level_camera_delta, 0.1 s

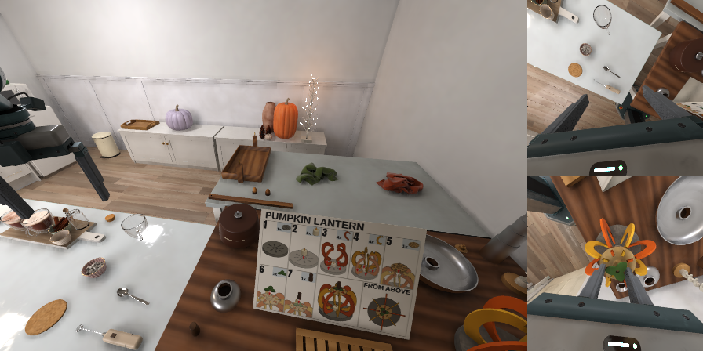R 571 433 97, 10 99 -9, 65 0 76, 47. L -443 287 313, 0 100 0, 91 0 41, 128. Base. Camera 639, 0 56 83, 100 0 0

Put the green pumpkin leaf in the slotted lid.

R500504500500500500490 B500500500
